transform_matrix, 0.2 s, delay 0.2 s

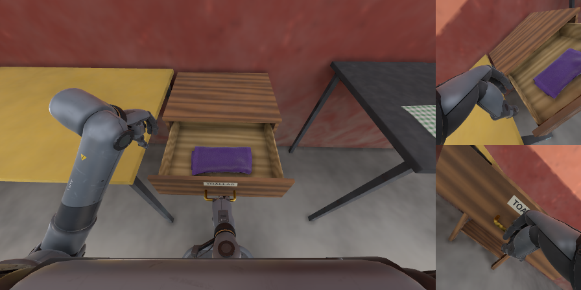R 313 -3 46, 37 0 -93, 93 4 37, 4, tips 17 34 123, 25 59 125, 6 52 122, -14 59 121. L 455 221 306, 0 0 -100, -99 13 0, 41, tips 16 -18 124, 26 -76 125, 6 -76 125, -15 -76 121. Base. Head 0 53. Camera 123 0 702, 61 0 -79, 0 -100 0
right matrix: -0.032 0.928 0.370 0.313 0.999 0.035 -0.003 -0.003 -0.016 0.370 -0.929 0.046; gripper: 0.004; thumb: 0.017 0.034 0.123; index: 0.025 0.059 0.125; middle: 0.006 0.052 0.122; ring: -0.014 0.059 0.121
left matrix: -0.127 -0.992 0.003 0.455 -0.992 0.127 -0.001 0.221 0.000 -0.003 -1.000 0.306; gripper: 0.041; thumb: 0.016 -0.018 0.124; index: 0.026 -0.076 0.125; middle: 0.006 -0.076 0.125; ring: -0.015 -0.076 0.121
base: 0.000 0.000 0.000
head: -0.001 0.920

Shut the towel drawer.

right matrix: -0.022 0.924 0.382 0.333 1.000 0.027 -0.009 -0.003 -0.018 0.382 -0.924 0.044; gripper: 0.015; thumb: 0.017 0.035 0.123; index: 0.025 0.059 0.124; middle: 0.006 0.073 0.128; ring: -0.014 0.060 0.121
left matrix: -0.127 -0.992 0.001 0.457 -0.992 0.127 -0.001 0.221 0.001 -0.001 -1.000 0.306; thumb: 0.017 -0.019 0.124; ring: -0.015 -0.075 0.121
head: 0.000 0.919
